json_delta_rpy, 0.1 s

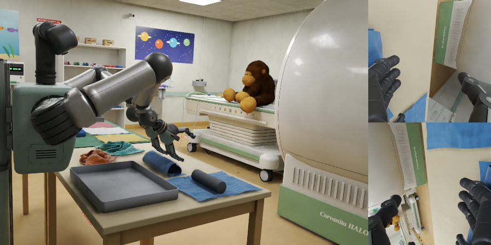R 627 94 916, 80 11 -58, -58 -7 -81, 98, tips 0 -58 145, 23 57 147, 0 58 147, -23 57 147. L 610 233 913, 80 10 -59, 59 7 81, 98, tips 0 58 145, 23 -57 147, 0 -58 146, -23 -58 147. Base. Camera 14 -1173 1233, 42 89 -15, 91 -42 5

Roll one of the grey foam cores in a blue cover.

{"right": {"position": {"x": -5.1, "y": 0.0, "z": -0.5}, "rotation": {"roll": -0.7, "pitch": 3.2, "yaw": 0.0}, "grip": 0.80}, "left": {"position": {"x": -5.3, "y": -0.6, "z": 0.5}, "rotation": {"roll": -0.1, "pitch": 3.7, "yaw": -0.1}, "grip": 0.79}}
